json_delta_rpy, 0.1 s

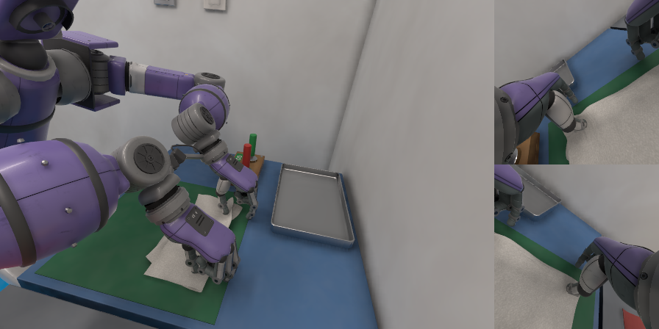R 563 -128 23, 1 0 -100, 100 -1 1, 25, tips 15 20 124, 15 75 125, 6 44 74, -10 40 66. L 564 41 20, 5 0 -100, -100 1 -5, 25, tips 15 -19 124, 15 -74 125, 7 -43 74, -10 -40 66. Base. Camera 661 -401 397, -17 86 -48, 97 24 9

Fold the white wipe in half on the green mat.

{"right": {"position": {"x": 0.1, "y": 0.0, "z": -1.1}}, "left": {"position": {"x": 0.8, "y": -0.1, "z": -0.6}}}
